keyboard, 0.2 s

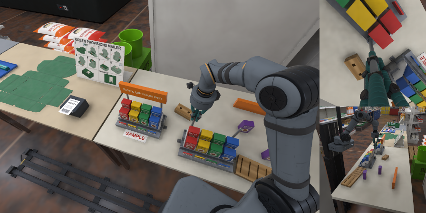R 181 627 387, 0 100 0, -31 0 -95, 11. Base. Camera 816, 0 81 59, 100 0 0

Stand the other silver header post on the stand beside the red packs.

> z15
